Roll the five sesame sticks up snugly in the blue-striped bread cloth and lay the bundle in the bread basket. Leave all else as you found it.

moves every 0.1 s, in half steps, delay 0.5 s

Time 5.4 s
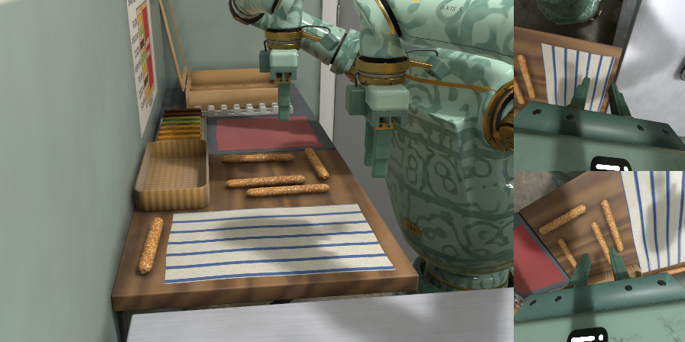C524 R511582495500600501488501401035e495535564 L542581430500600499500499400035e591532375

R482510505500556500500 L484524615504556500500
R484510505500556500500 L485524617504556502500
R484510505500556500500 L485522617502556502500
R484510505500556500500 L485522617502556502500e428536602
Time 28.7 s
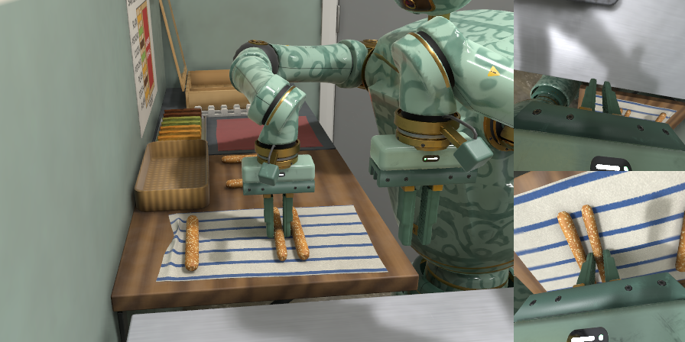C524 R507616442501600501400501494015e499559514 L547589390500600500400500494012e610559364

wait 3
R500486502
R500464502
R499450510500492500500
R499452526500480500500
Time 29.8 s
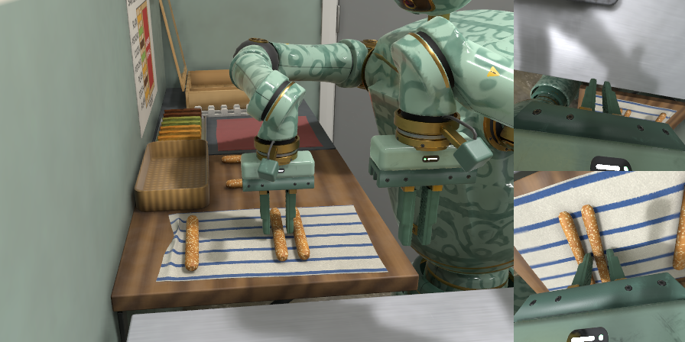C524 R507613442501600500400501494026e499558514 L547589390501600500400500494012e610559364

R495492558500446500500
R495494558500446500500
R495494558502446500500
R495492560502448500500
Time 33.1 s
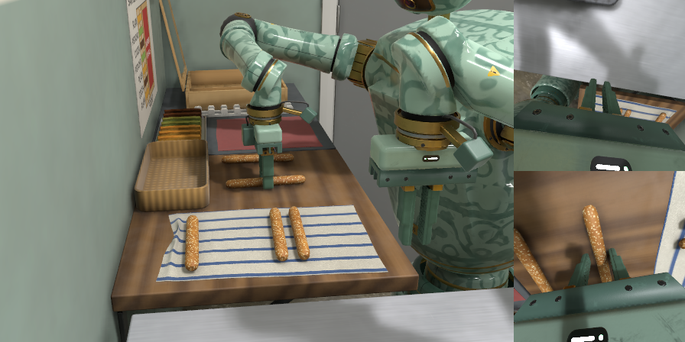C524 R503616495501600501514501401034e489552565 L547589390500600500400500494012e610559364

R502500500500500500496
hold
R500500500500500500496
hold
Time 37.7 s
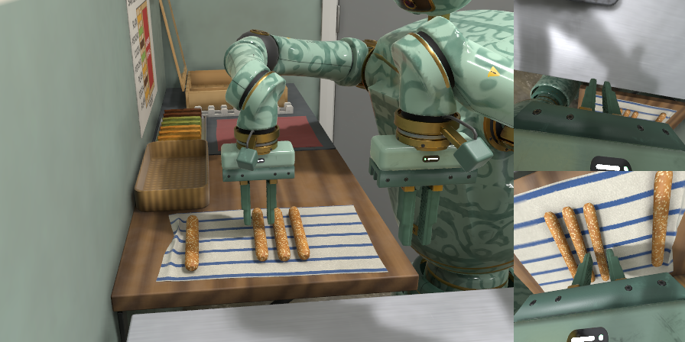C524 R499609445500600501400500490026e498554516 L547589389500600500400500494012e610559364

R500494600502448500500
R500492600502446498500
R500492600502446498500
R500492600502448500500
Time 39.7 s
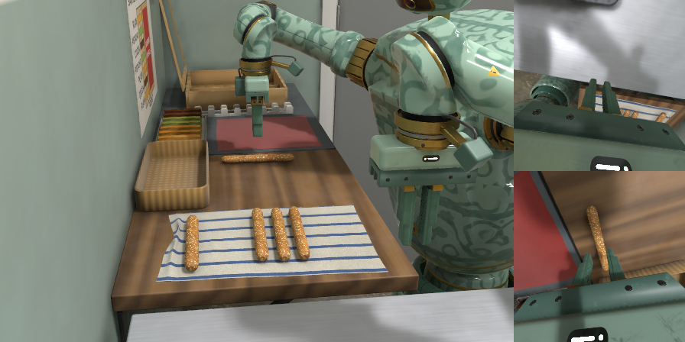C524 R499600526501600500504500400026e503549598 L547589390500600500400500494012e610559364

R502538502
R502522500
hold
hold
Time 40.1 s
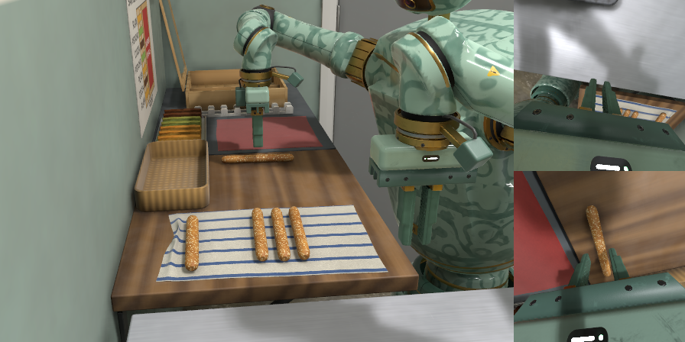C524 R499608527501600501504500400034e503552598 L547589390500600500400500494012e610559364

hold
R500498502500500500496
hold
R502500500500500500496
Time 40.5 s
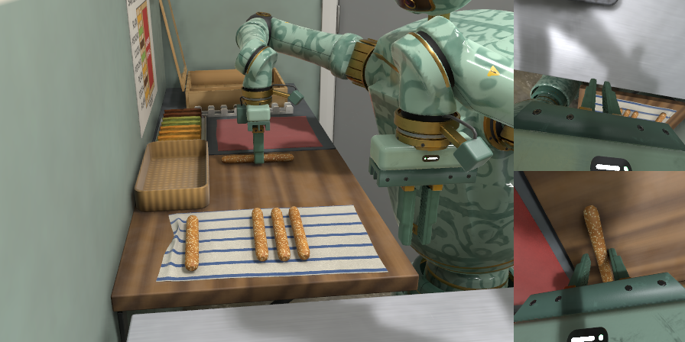C524 R500616527501600500505500400034e502556598 L547589390500600500400500494012e610559364

R502500500500500500496
R500500500500500500496
R500498500500500500496
R500498500500500500496
R502498500500500500496
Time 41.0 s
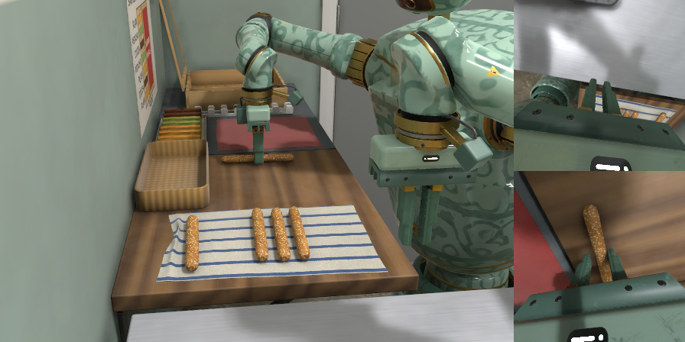C524 R499616527501600500505500400030e502556598 L547589390500600500400500494012e610559364

R502500502500500500496
hold
R500488502500500500496
R500466500500500500505
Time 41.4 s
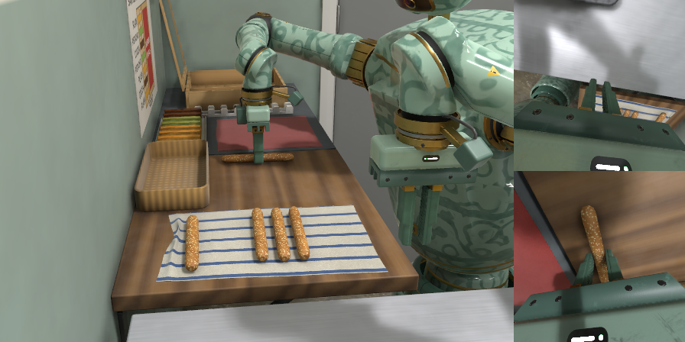C524 R499616527501600501505500400022e502556598 L547589390500600500400500494012e610559364

R500442496
R502422494500500500505
R496426470500510500500
R490448432500528500500
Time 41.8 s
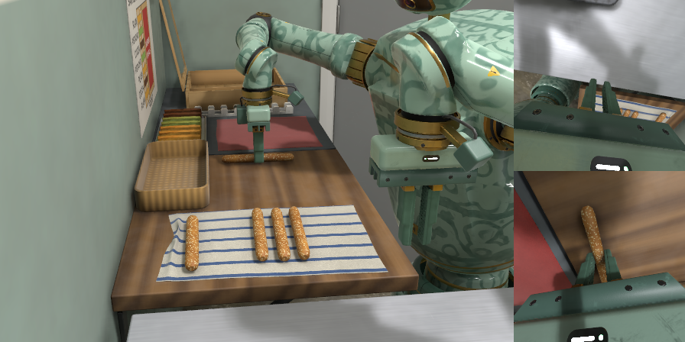C524 R500616527501600501505500400019e502556598 L547589390500600500400500494012e610559364

R484474401500542500500e458468400
R481490385500550500500
R481498381500552500500
R481502381498554500500
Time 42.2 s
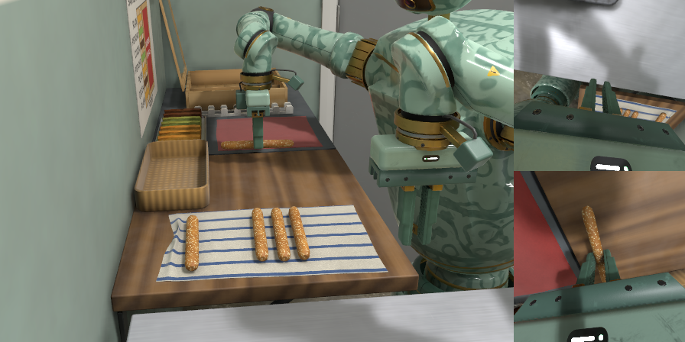C524 R499605526501600500505500400016e503551598 L547589390500600500400500494012e610559364

R481502381498554502500
R481500381498554502500
R481500381498554502500
R481502381498554502500
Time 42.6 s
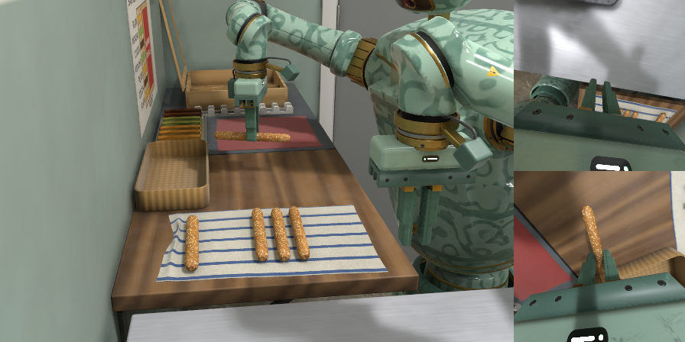C524 R496598508501600501478501402016e495545580 L547589390500600500400500494012e610558364

R481502381498552502500
R479502381498552502500
R479504383498554502500
R479508385498554502500
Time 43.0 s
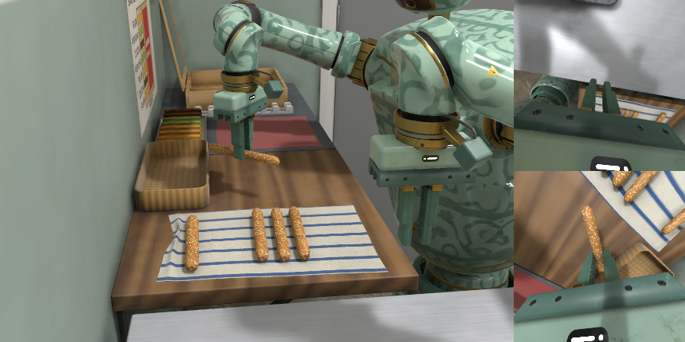C524 R492598484501600502443502418016e491544555 L547589390501600500400500494012e610558364

R483522407498548502500
R489544441498540502500
R492562472498534502500
R495564490498530502500
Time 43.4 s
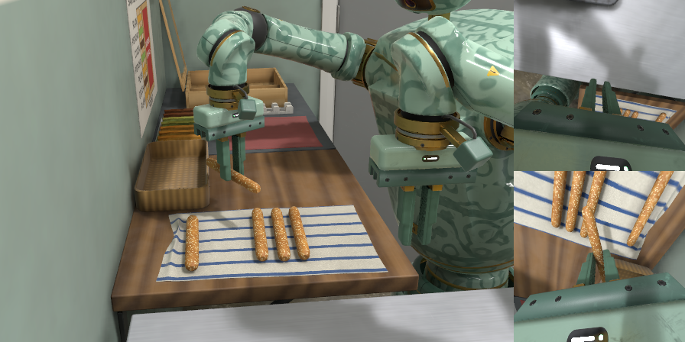C524 R487598459501600501416502445016e495546529 L547589390501600500400500494012e610558364

R494554498498522502500
R486540501500514500500
R484524501500506500500
R492510500
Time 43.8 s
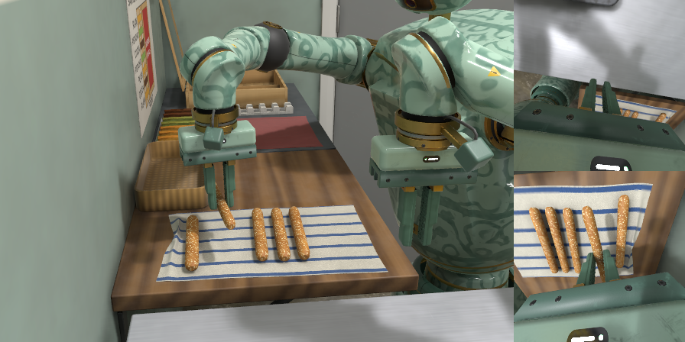C524 R484603440501600501403502477016e504551508 L547589389500600500400500494012e610558364

hold
hold
hold
R500500500500502500511
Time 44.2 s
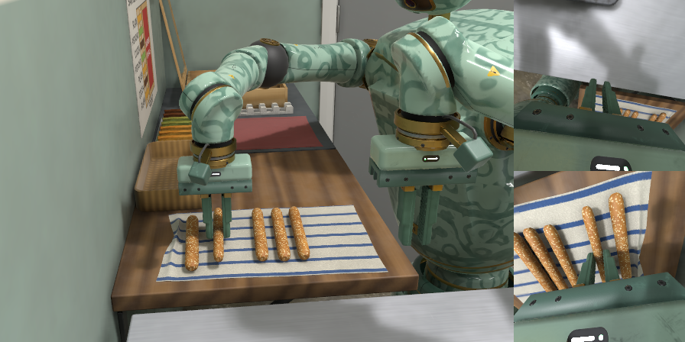C524 R482615438501600501400501493016e504558507 L547589390500600500400500494012e610558364

hold
R502498500500500500500
hold
R500494502
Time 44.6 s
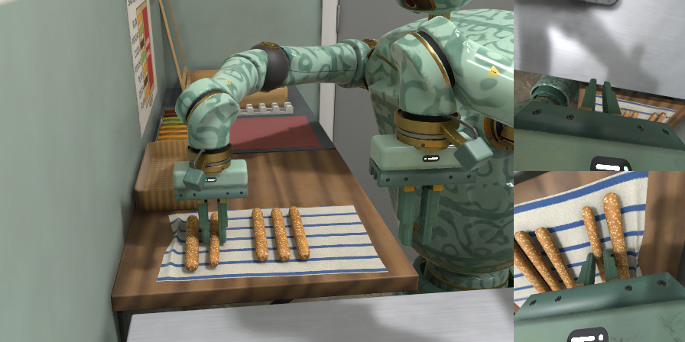C524 R481616438501600500400501494016e504559507 L547589390500600500400500494012e610558364

R500476502
R508456502
R542456506
R579472512
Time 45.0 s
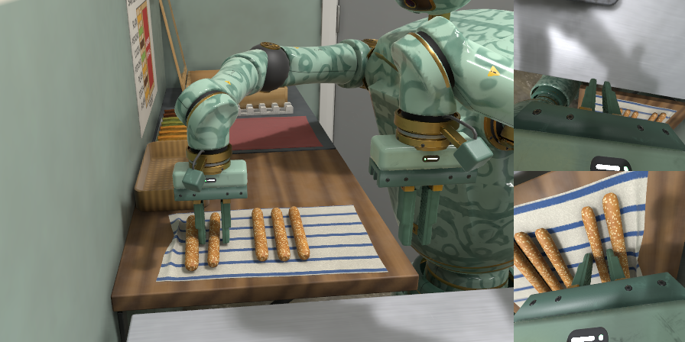C524 R481616438501600500400501494027e504560506 L547589390500600500400500494012e610558364

R601486516e478490533
R605494518
R587500515
R565500510
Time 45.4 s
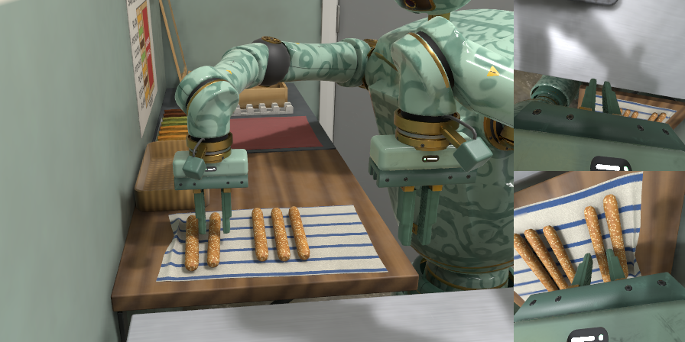C524 R482610438500600500400500494027e504557507 L547589390500600500400500494012e610558364

R536500506
hold
hold
hold
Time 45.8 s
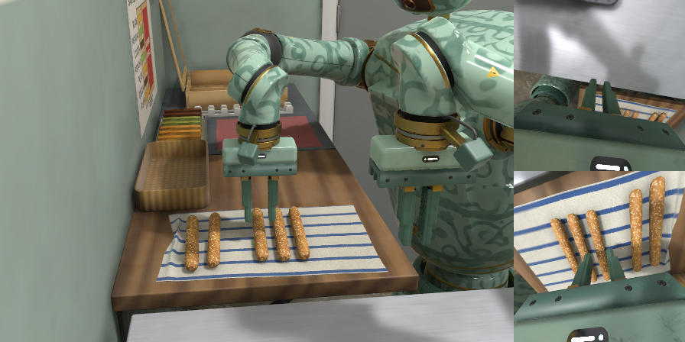C524 R502608441500600500400500494027e500554513 L547589390501600500400501494012e610559364

R502498502500500500540
R502498502500500500540
R500498500500500500540
R500500500500500500539
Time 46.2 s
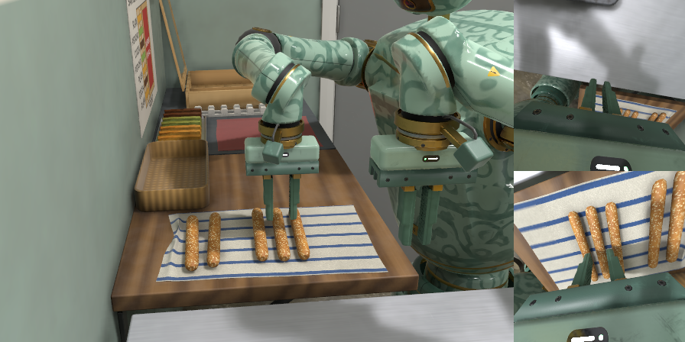C524 R508608442500600500400500494027e500553513 L547589390500600500400500494012e610559364

hold
hold
R500500500
R500514500
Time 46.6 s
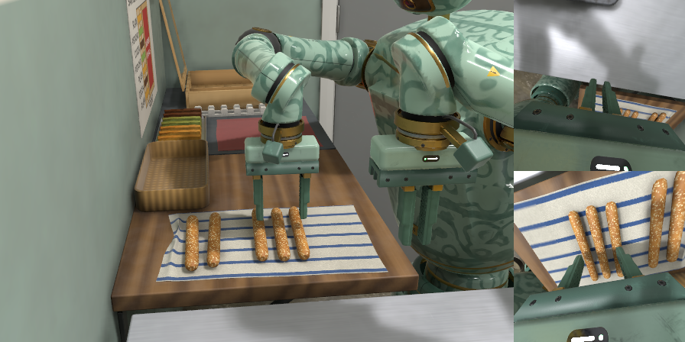C524 R508608442500600500400500494067e500553514 L547589390500600500400500494012e610559364

R498530500
R498538502
R500536502
R502522500
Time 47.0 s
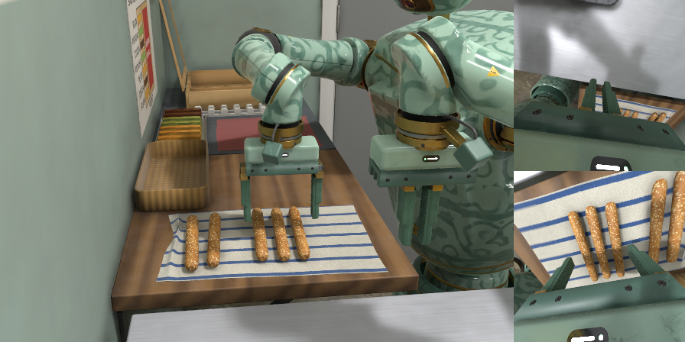C524 R508608442500600500400500494098e500553513 L547589390500600500400500494012e610559364

hold
hold
hold
R500498502500500500495
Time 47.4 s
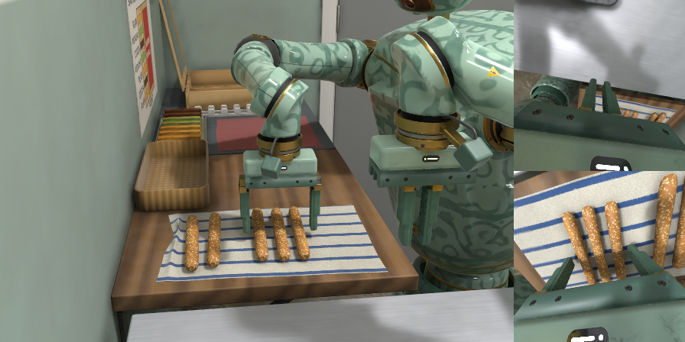C524 R508614442500600500400500494098e499557513 L547589390500600500400500494012e610559364

hold
R500498500500500500495
hold
R502500500500500500495
hold
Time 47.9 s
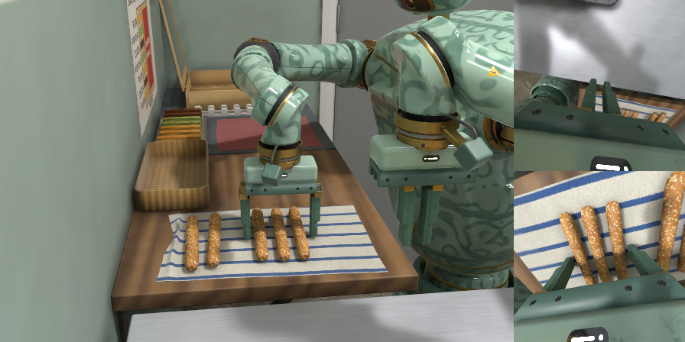C524 R508616442500600500400500494098e499558513 L547589390500600500400500494012e610559364

R502498502500500500495
hold
R500498502500500500495
hold
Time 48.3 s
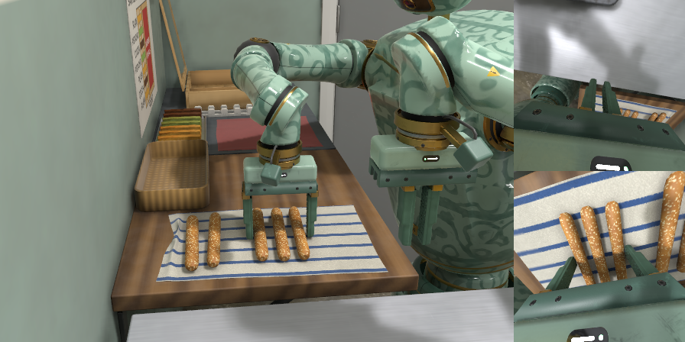C524 R508616442500600500400500494083e499558513 L547589390500600500400500494012e610559364

R500500500500500500495
hold
R502498500500500500495
hold
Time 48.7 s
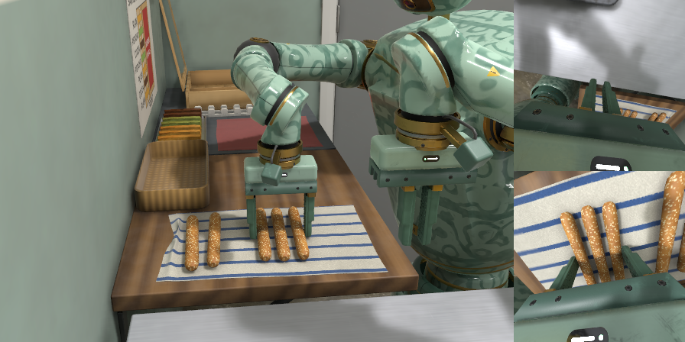C524 R508616442500600500400500494073e499558513 L547589390500600500400500494012e610559364

R500498502500500500495
hold
R500500500500500500495
R502500500500500500494
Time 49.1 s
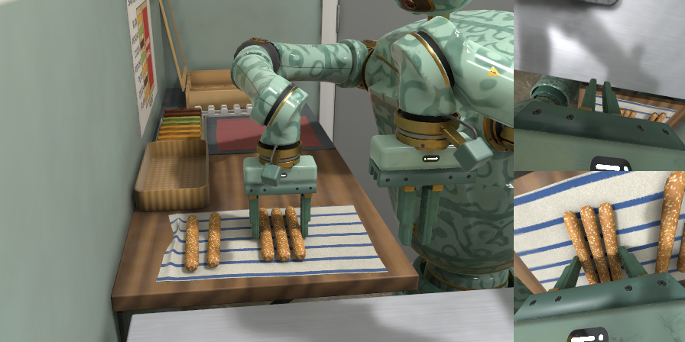C524 R508616442500600501400500494063e499558513 L547589390500600500400500494012e610559364

hold
hold
hold
hold
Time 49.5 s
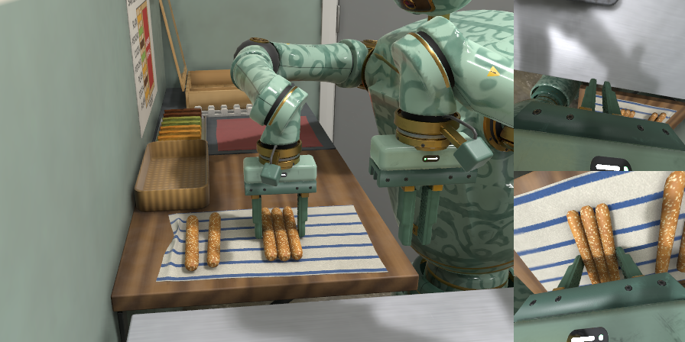C524 R508616442500600501400500494058e499558513 L547589390500600500400500494012e610559364

R500498502500500500514
hold
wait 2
R502488500
R502466500
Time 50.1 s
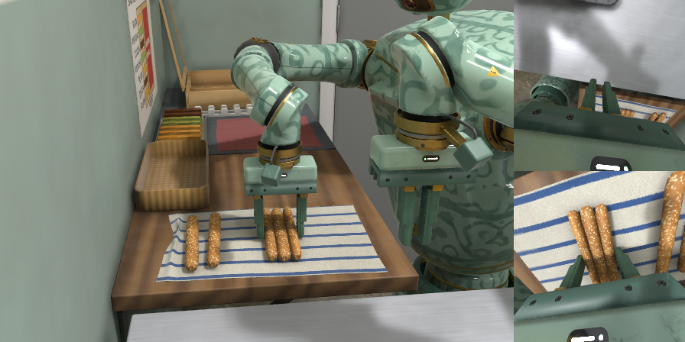C524 R508616442500600501400500494054e499558513 L547589390500600500400500494012e610559364

R484456495
R451460487
R423474478
R406486475
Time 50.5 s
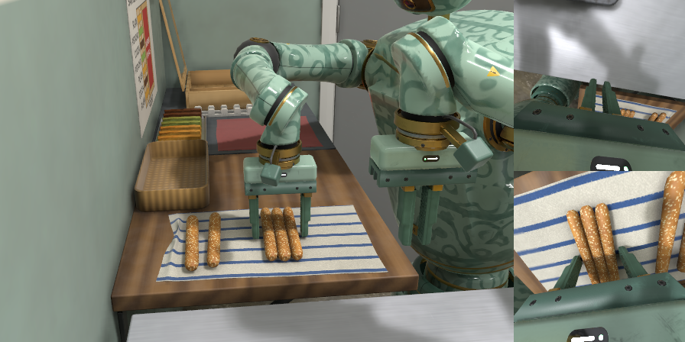C524 R508616442501600501400501494068e499558513 L547589390500600500400500494012e610559364

R408496475498500502500
R419500477
R427500480
R445514485
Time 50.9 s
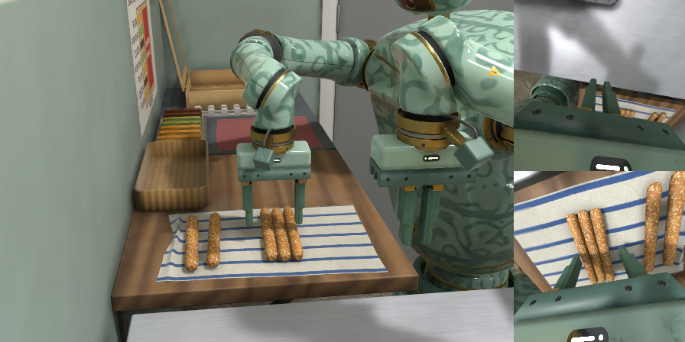C524 R503609441501600501400501494068e501554512 L547589390500600500400500494012e610559364

R469532492
R486542497
R494538498
R500526500
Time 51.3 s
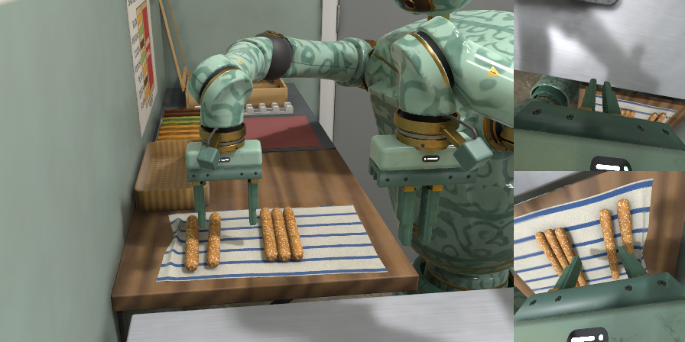C524 R485607436501600500400501494068e506555504 L547589390500600500400500494012e610559364

R502510500
hold
hold
R500498500500500500495
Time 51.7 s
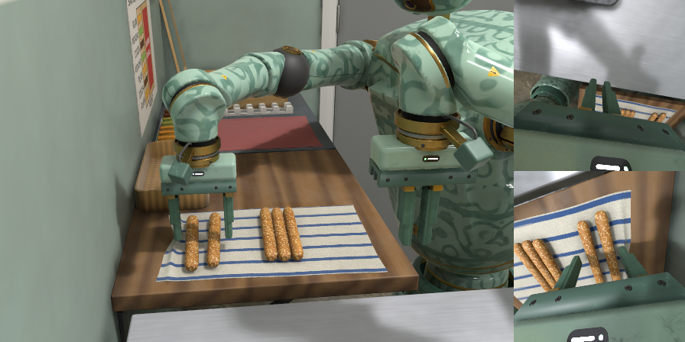C524 R477613434501600500400501494068e513561496 L547589390500600500400500494012e610559364

hold
hold
R502500500500500500495
hold
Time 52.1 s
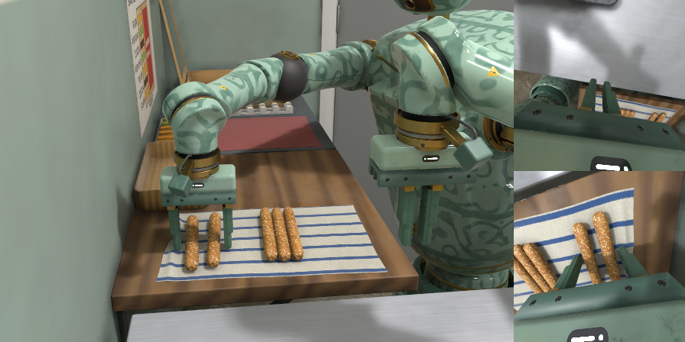C524 R477616434501600500400501494068e512562497 L547589390500600500400500494012e610559364

R502498502500500500495
R500498502
R500498502500500500495
hold
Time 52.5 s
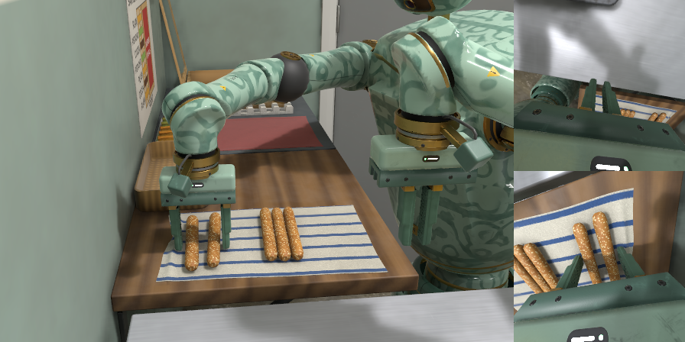C524 R477616434501600500400501494063e513562496 L547589390500600500400500494012e610559364

R502498500500500502495
hold
R500498500500500500495
hold
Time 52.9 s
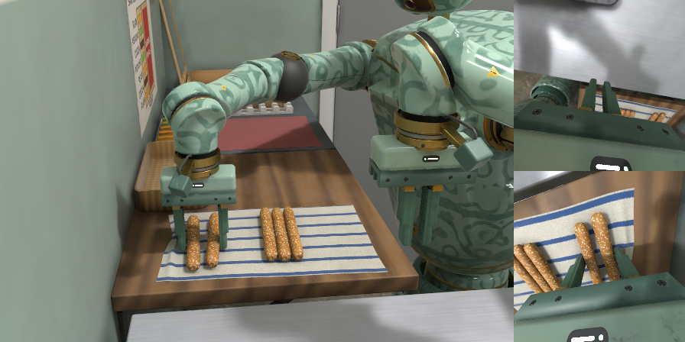C524 R477616434501600500400501494053e512562497 L547589390500600500400500494012e610559364

R502500502500500500495
R502500502
R500498502500500500495
R500498500
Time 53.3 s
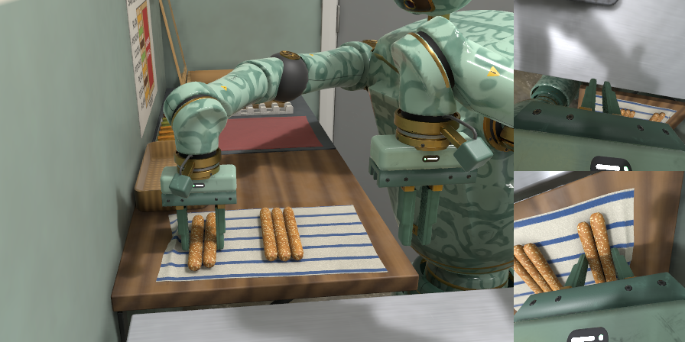C524 R477616434500600501400500494043e512562497 L547589390500600500400500494012e610559364

R502498500500500500495
hold
R500498502500500500495
hold
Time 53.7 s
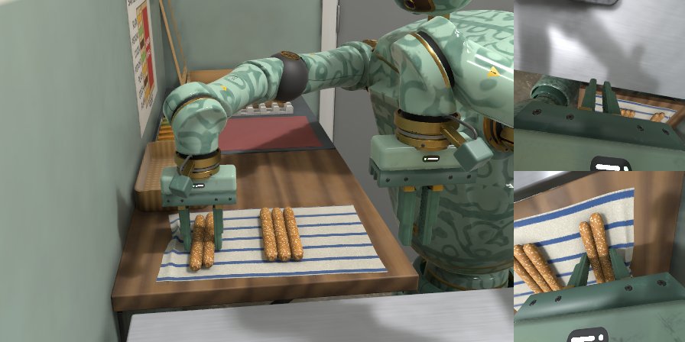C524 R477616434500600501400500494036e512562497 L547589390500600500400500494012e610559364

hold
R502498500
R502484500500500500507
R502464500
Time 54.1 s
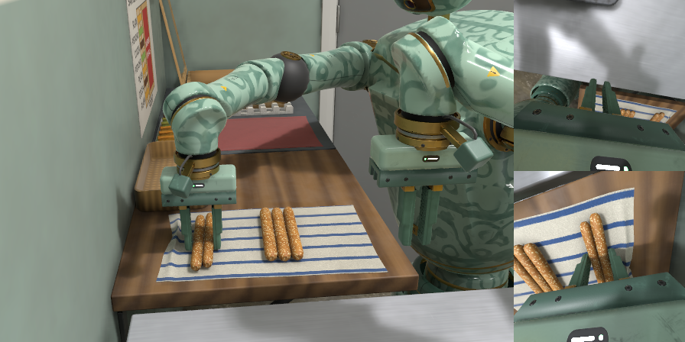C524 R477616434501600501400501494033e513562496 L547589390500600500400500494012e610559364

R520456503
R544462507
R565478512
R575490516
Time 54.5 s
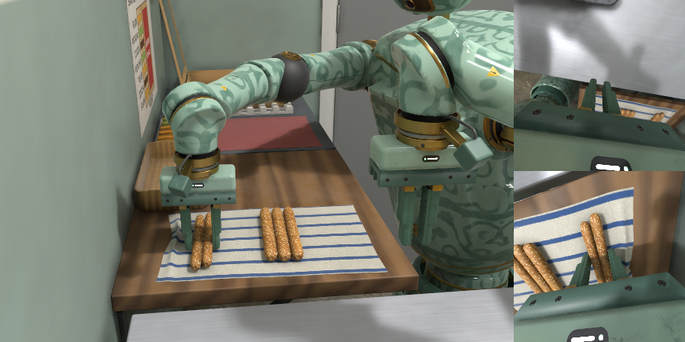C524 R477616434501600501400501494032e513562496 L547589390500600500400500494012e610559364

R581496515
R581498513e480500527
R579500514500500498500e485504519
R575504514
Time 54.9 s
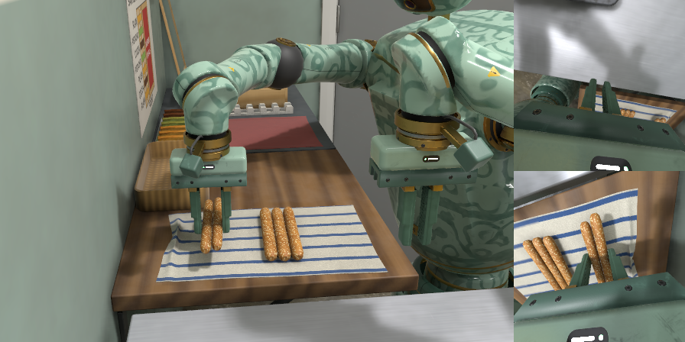C524 R483608434500600501400500494032e510557500 L547589390500600500400500494012e610559364

R557512511
R530522506
R510520501
hold
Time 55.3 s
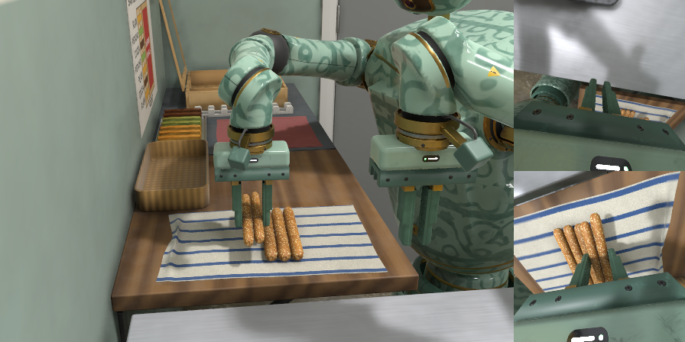C524 R499608437500600500400500494032e504553508 L547589390500600500400500494012e610559364

hold
hold
hold
hold
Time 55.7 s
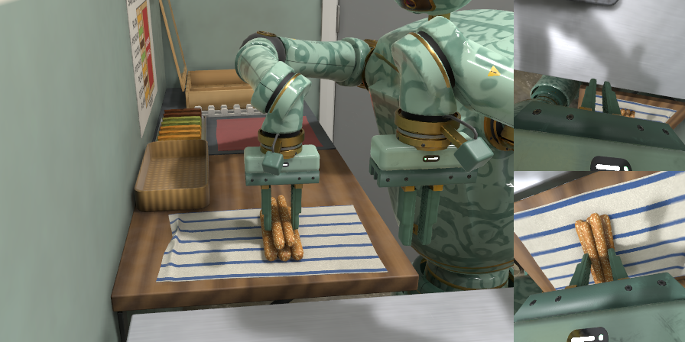C524 R508611439500600500400500494032e502555510 L547589390500600500400500494012e610559364

hold
R500500502500500500516 L502498500500500500518
hold
hold
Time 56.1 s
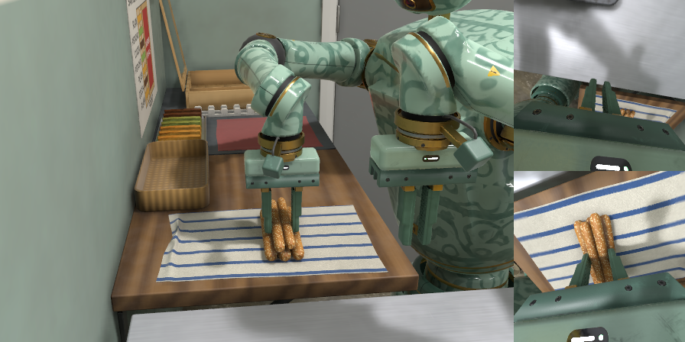C524 R508611438500600500400500494032e502556510 L547589390500600500400500494012e610559364

R502498500
R502488500 L499504512
R502468500 L496512532
R515460511 L493524556
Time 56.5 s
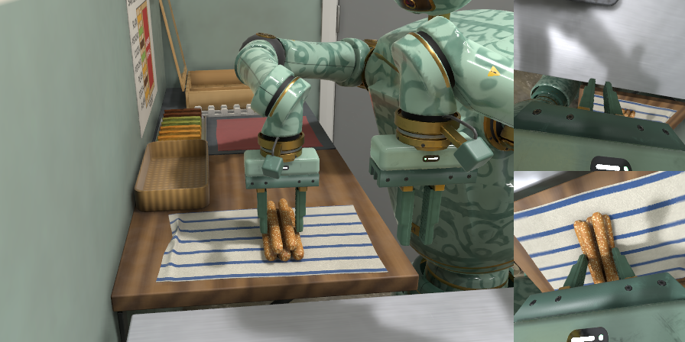C524 R508612439500600500400500494048e502556510 L547589390501600500400500494030e610559364

R542464532 L491536581
R567478548 L489544597502500502500
R579492558 L488546605
R588502561502500498500 L490548601
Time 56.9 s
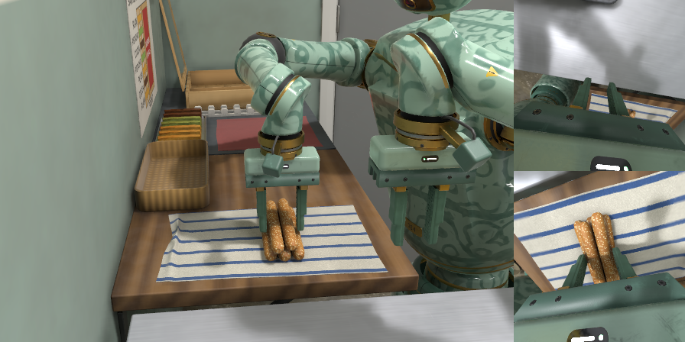C524 R508610438500600500400500494048e502555510 L547590391500600500400500494030e610559364

R590506563 L493554589
R586512561e489520511 L498554564
R579522554 L504550536
R560532539 L505536514
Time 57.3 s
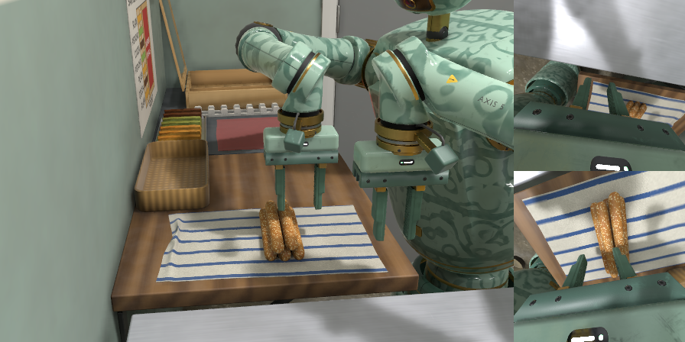C524 R518604445500600500400500494048e501551514 L545598408500600500400500494030e602559364

R537538522 L504518504
R519532509
R506516504
R502504500 L500498500
